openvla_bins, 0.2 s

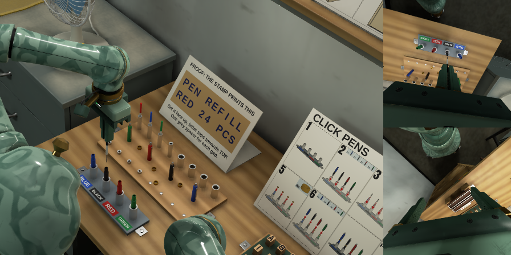R -16 323 1000, -10 73 68, -20 -68 70, 110. L -198 17 1355, -11 72 68, -66 -56 49, 4. Base. Camera 1159, 10 -73 -68

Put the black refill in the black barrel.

128 128 128 128 128 128 255 127 132 131 128 128 128 0 128 128 128
